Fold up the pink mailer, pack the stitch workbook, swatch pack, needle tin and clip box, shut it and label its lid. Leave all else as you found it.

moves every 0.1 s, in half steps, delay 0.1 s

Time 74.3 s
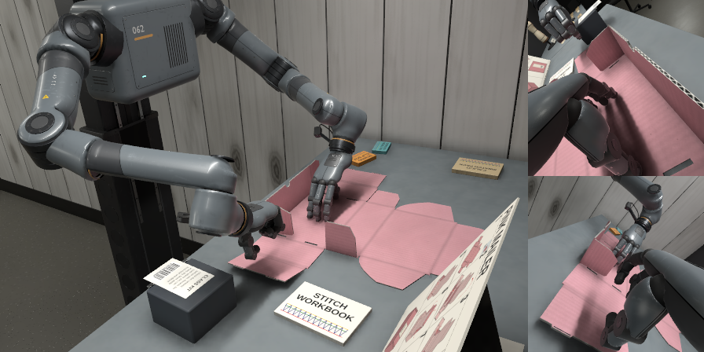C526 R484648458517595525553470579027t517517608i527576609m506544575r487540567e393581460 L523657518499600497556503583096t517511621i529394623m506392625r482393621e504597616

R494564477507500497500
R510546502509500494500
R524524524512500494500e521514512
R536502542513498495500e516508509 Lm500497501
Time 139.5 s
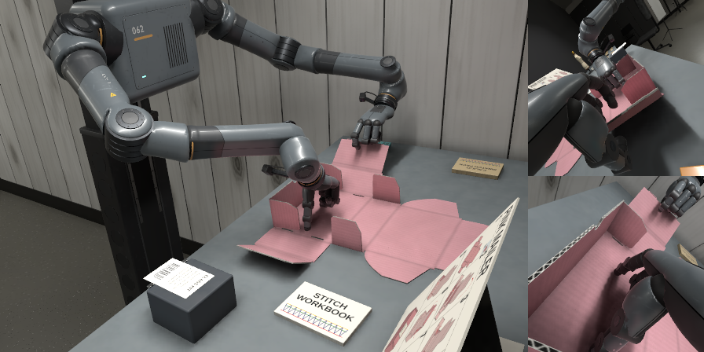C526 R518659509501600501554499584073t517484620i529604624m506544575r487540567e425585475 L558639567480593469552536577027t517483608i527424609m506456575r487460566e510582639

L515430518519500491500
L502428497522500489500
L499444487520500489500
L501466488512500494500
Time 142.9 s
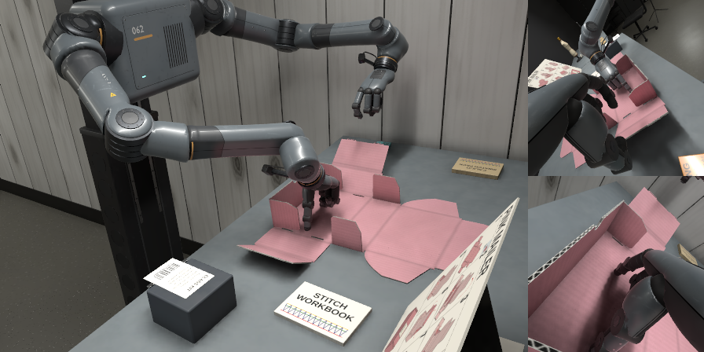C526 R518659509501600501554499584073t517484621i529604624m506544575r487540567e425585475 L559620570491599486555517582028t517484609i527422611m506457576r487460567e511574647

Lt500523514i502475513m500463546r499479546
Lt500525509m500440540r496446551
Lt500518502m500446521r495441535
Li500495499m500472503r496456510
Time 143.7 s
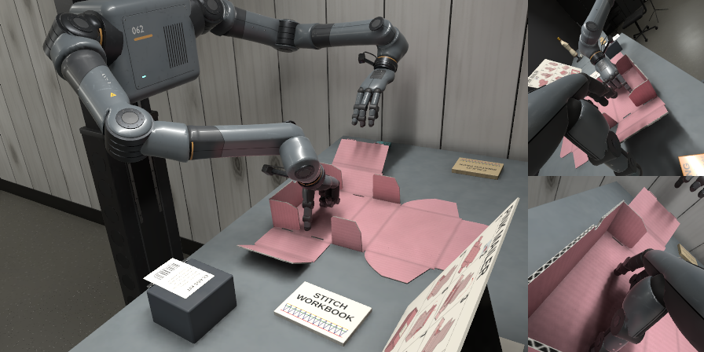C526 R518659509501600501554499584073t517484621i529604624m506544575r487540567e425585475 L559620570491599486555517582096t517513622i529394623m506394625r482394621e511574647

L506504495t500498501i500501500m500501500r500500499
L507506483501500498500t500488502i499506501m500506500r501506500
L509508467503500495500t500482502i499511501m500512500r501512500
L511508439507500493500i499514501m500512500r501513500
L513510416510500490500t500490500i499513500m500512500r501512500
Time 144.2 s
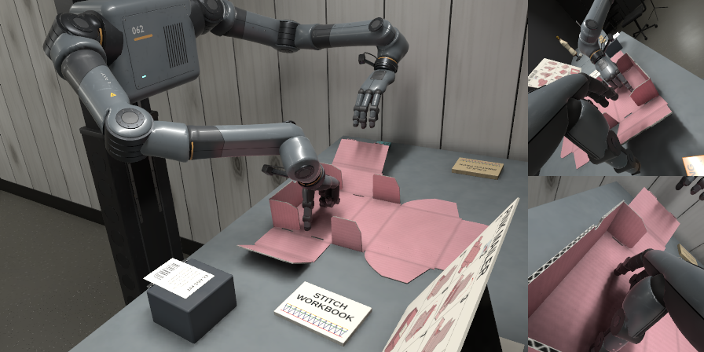C526 R518659509501600501554499584073t517484621i529604624m506544575r487540567e425585475 L560621566493599488555514582080t517499624i528403625m506402625r483402621e512574642

L513512404511500488500t500491499i499512500m500512500r501512500e523500440
L513514402511498488500i499512500m500512500r501512500e523498433
L515522403510498490500t500493500i499512500m500512500r501512500
L515532405506500492500t500495500i500505500m500505500r500505500
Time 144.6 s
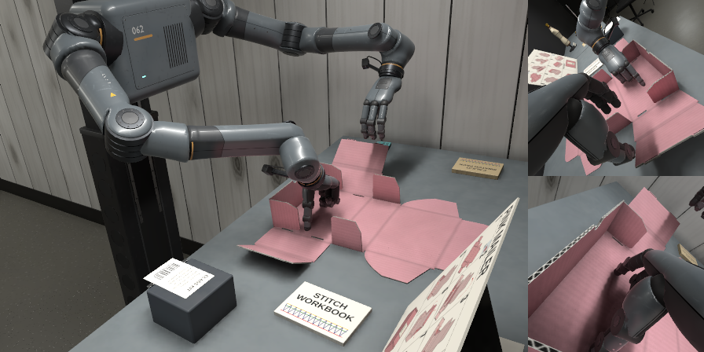C526 R518659509501600501554499584073t517485621i529604624m506544575r487540567e425585475 L562623546501600496555503583055t517489623i527418625m506416625r484417621e517575627

L516542408i500504500m500505500r500505500
L518548415t500497500m500504500
L516554428t500501500i500501500m500501500
L515558444t500496500i500503500m500501500
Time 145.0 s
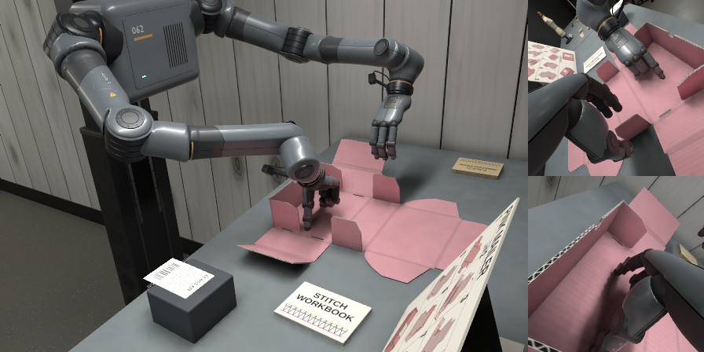C526 R518659509501600501554499584073t517485621i529604624m506544575r487540567e425585475 L564631528504600497556500583044t517485623i526424625m506423625r485423621e518576607

L511562466t500499500i500501500m500501500
L508564486t500497500i500502500r500501500
L506558495t500492499i500505499m500504499
L505546496t500496500i500502500m500504500r500504500
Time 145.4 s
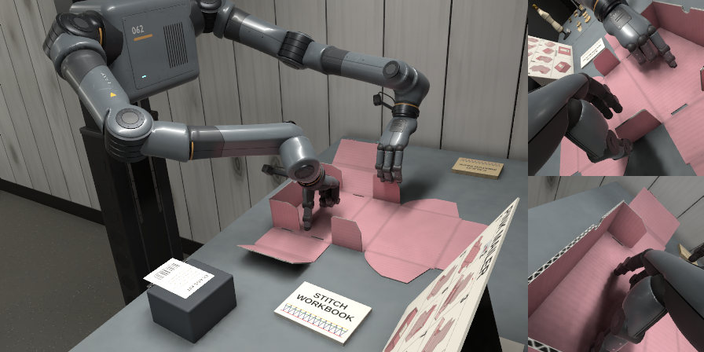C526 R518659509501600501554499584073t517485621i529604624m506544575r487540567e425585475 L565643522504600497556500583041t517483623i526426625m506424625r485424621e515577597

L505528496t500497500i500502500m500501500
L505516496i500499501m500501501r500502500
Lt500497500i500502500m500501500r500501500
Lt500501500i500499500m500501500
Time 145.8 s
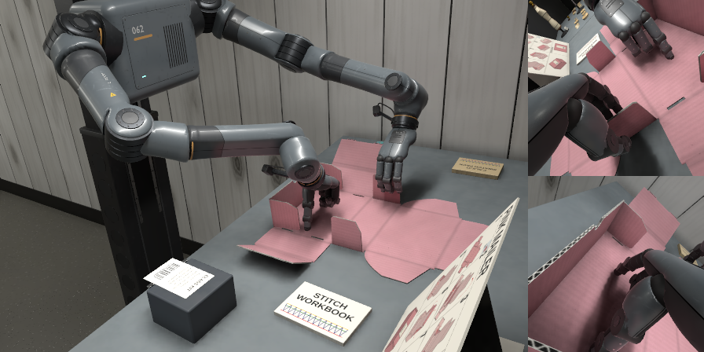C526 R518659509501600501554499584073t517485621i529604624m506544575r487540567e425585475 L565647522505600497555500583035t517479623i526428625m506427625r485427621e515578596

Lt500499500i500502500m500503500r500503500
Lt500498500i500502500m500501500
Lt500492499i500506499m500502499
Lt500499500i500501500m500501500
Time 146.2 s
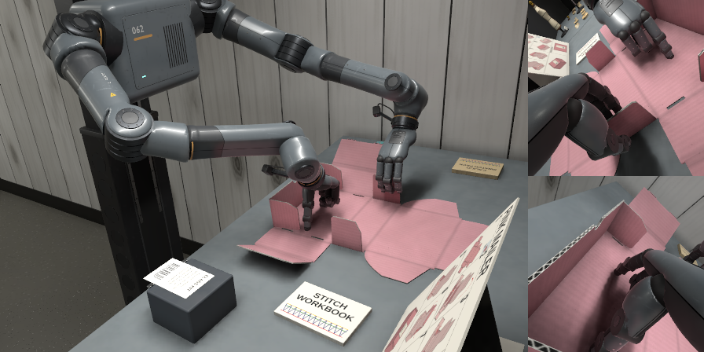C526 R518659509501600501554499584073t517485621i529604624m506544575r487540567e425585475 L565647522505600497555500583029t517475623i526431625m506429624r485430621e515578596

Lt500495499i500503499m500503499r500503500
Lt500501501i500501501m500501501r500502500
Lt500499500i500501500r500502500
Lt501494499i500504500m500501500
Lt500498500i500503500m500505500r500503500
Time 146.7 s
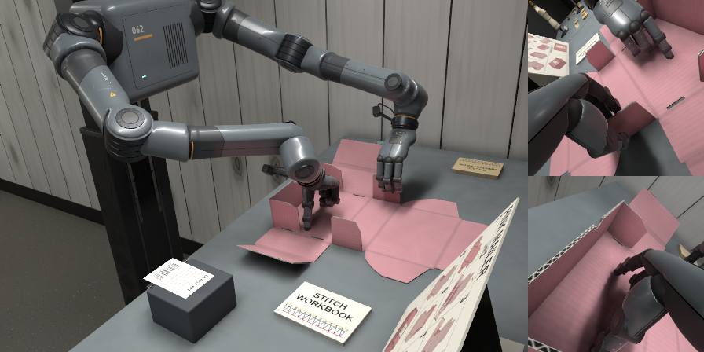C526 R518659509501600501554499584073t517485621i529604624m506544575r487540567e425585475 L565647522505600497555500583025t517473623i525433625m506431625r486432621e515578596

Lt500498500i500502500m500502500
Lt499502501m500501500r500502500
Lt500499500i500502500m500501500r500501500
Lt500493498i500505499m500503499r500503500
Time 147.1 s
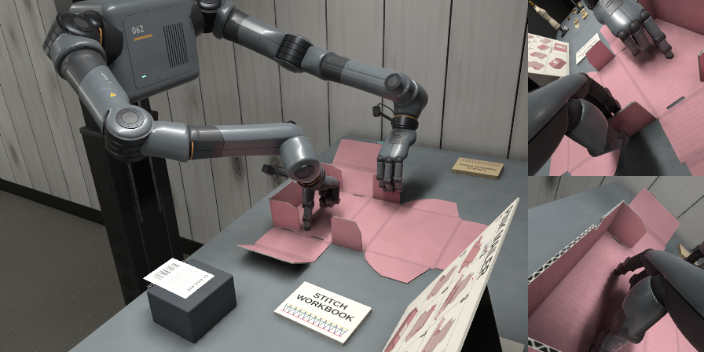C526 R518659509501600501554499584073t517485621i529604624m506544575r487540567e425585475 L565647522505600497555500583020t517471623i525436625m506434625r486435621e515578596

Lt500497500i500502500m500504500
L505506496t500496499i500502499m500501499
Lt500503501i500499500m500501500
Lt500501500i500501500r500503500
Lt500496499i500503500m500502500
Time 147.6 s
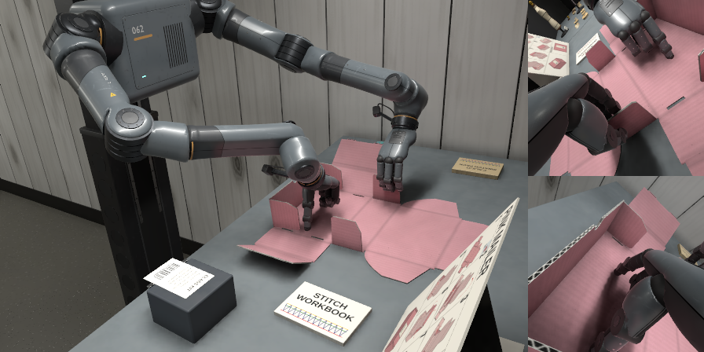C526 R518659509501600501554499584073t517485621i529604624m506544575r487540567e425585475 L565647522505600497555500583013t517467623i525439624m506436624r486438621e515578596

Lt500498501i500502501m500503501
Lt500498500i500500499m500501500
Lt501493498i500504499m500503499
Lt500501500i500501500m500501500
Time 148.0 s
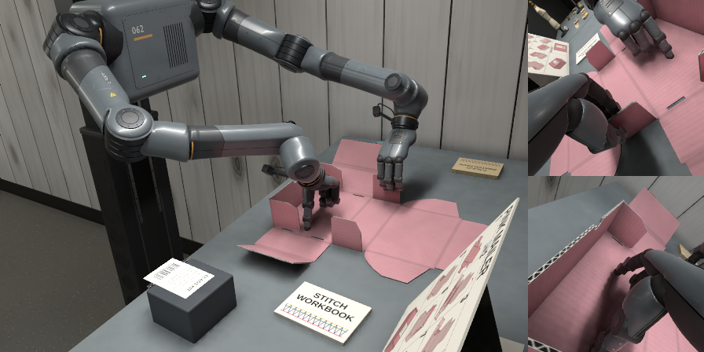C526 R518659509501600501554499584073t517485621i529604624m506544575r487540567e425585475 L565647522505600497555500583009t517466623i525441624m506439625r486440621e515578596

Lt500496499i500503500m500502500
Lt501492498i500505499m500503500
Lt501490497m500503499r500503500
Lt501490497i500506498m500503499r500505500
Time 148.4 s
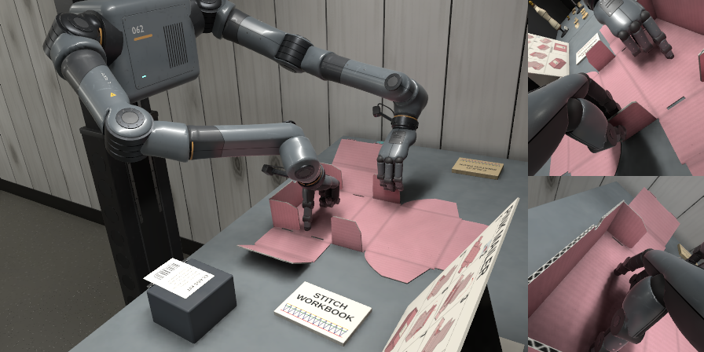C526 R518659509501600501554499584073t517485621i529604624m506544575r487540567e425585475 L565647522505600497555500583002t517461622i524444624m506441624r486440621e515578596

Lt501491497m500502499
Lt501491497i499508497m500503499r500504500
Lt501491497r500503500
Li499509497m500503499
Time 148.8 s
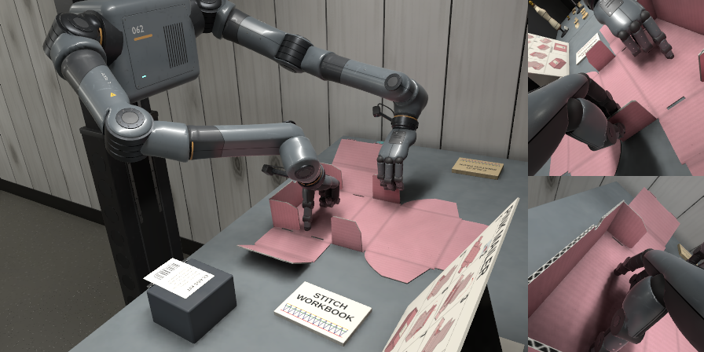C526 R518659509501600501554499584073t517485621i529604624m506544575r487540567e425585475 L565647522505600497555500583000t517459621i524444624m506443624r487446621e515578596

Lm500503499
L505506496t501490496
Lm500503499r500501500
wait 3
L503502500498500499500
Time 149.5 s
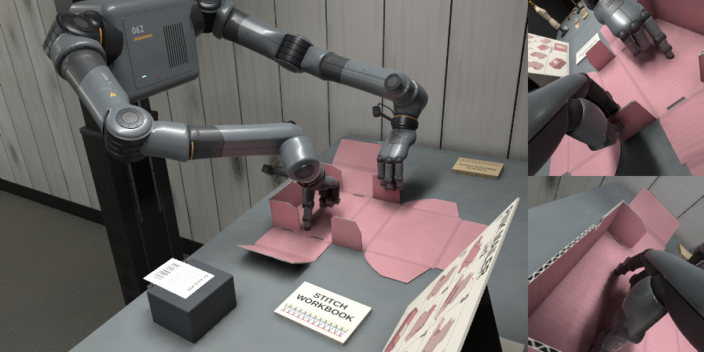C526 R518659509501600501554499584073t517485621i529604624m506544575r487540567e425585475 L565647522505600497555500583000t517459622i524444624m506443624r487448621e515578595

L497498505498500496500
L488492511494498491500
L478486514492498487500e498524594
L470488518490496486500e493520597
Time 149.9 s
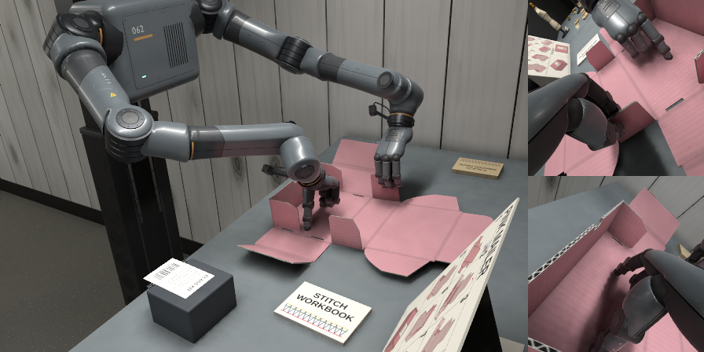C526 R518659509500600501554499584073t517485621i529604624m506544575r487540567e425585475 L563646523509599494555500584000t517459622i524444624m506443624r487448621e515581605

L463492518488494486500
L457498519486488488500
L456506518486486488500t503488496i499509497m500503499
L454516517485482490500
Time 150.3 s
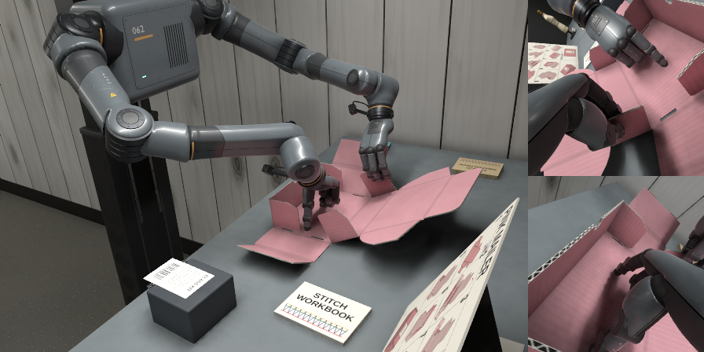C526 R518659509500600501554499584073t517485621i529604624m506544575r487540567e425585475 L555642527523596485549502587000t516460622i524445624m506444624r487448621e510587629

L452524515485480490500i499508497
L455534515485480490500t504486495r500502499
L464536509487482491500r500506497
L474532506491484491500
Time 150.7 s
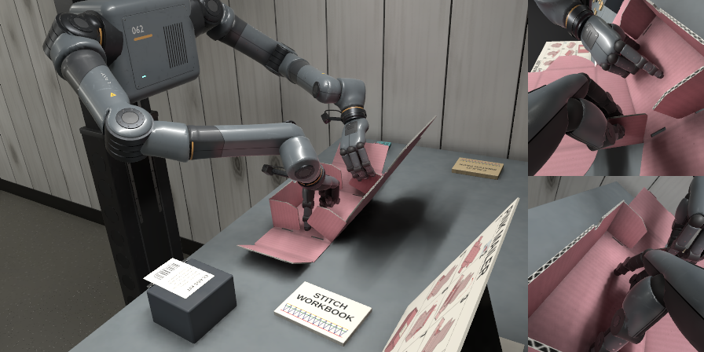C526 R518659509501600501554499584073t517485621i529604624m506544575r487540567e425585475 L546644529536590477537509593000t515460622i524446624m506444624r487444622e501593641

L485526504493490495500r500505498
L494520501497494500500t505486495r500504499
hold
hold
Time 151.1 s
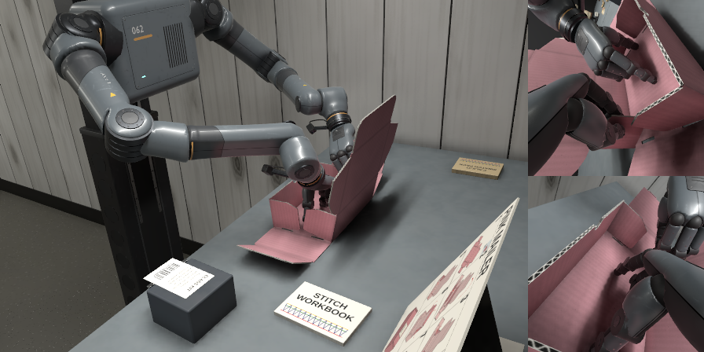C526 R518659509501600501554499584073t517485621i529604624m506544575r487540567e425585475 L543646530541588475531512594000t516460622i524446624m506445623r487445621e496596644

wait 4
Rt501507501
Lt506486495m500501500
hold
hold
Rt501508502
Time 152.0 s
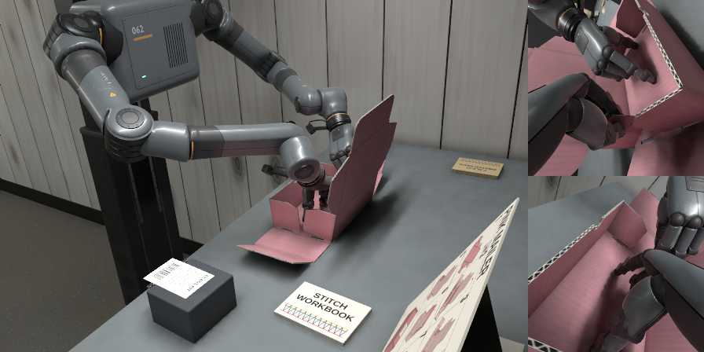C526 R518659509500600501554499584073t517484620i529604624m506544575r487540567e425585475 L543646530541588475531512594000t516460622i524445624m506444624r487445621e496596644

hold
hold
hold
hold
Rt501509502
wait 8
Rt501509503
hold
Lt506487495i499510496r500505498
R503506495499500502500t501516505
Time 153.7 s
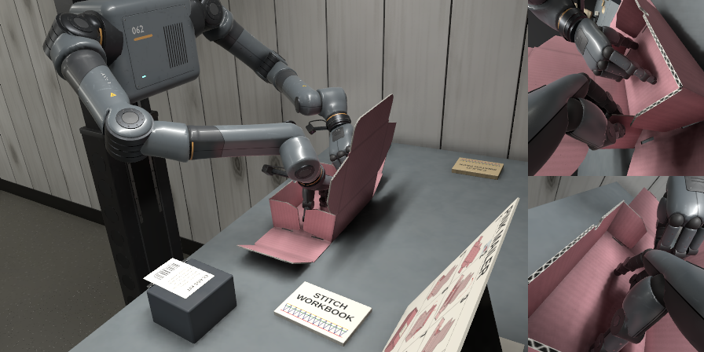C526 R518659509501600502554498584073t517484620i529603624m506544575r487540567e425585475 L543646530541588475531512594000t517459622i524445624m506444624r487445621e496596644

R499514494t500521505i499486503
R495516497497502500500t501534504i498473503m500500497r500500497
R491496496t502547499i497460498 L502512501502500501500
R495470497t503548497i497456496m500500497r500500497
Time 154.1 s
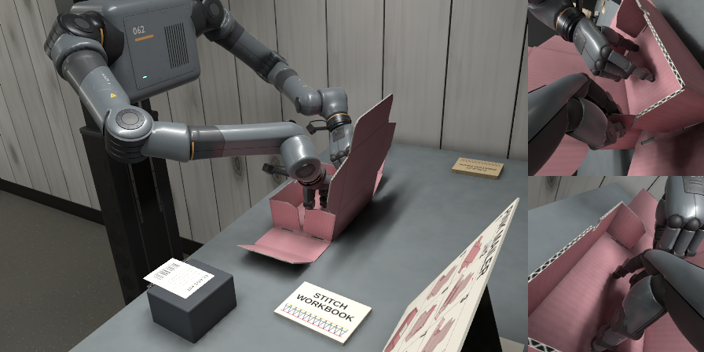C526 R518658509500600501554499584058t516495624i528596626m506544574r487540566e424585474 L543646530541588475531512594000t517459622i524445624m506444624r487446621e496596644

R501446496t503532493i498471492m500500497r500500497
R499426494t499496500i501504500m500500503r500500503
R493422493t498482502i502517502
R490422486500500497500t498476503i502522503e483464469
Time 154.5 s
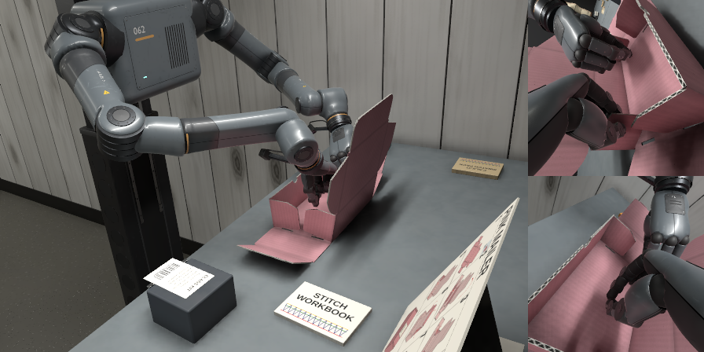C526 R517645508500600500555500584000t518536622i525559623m506544572r487540564e421580468 L543646530541588475531512594000t518459622i524445624m506444624r487446621e496596644

R484432477499504494500t499479501i502520501
R477442469497508490500t500481500i502519500
R470454462493514485500t500484500i501515500
R467464457492518480500
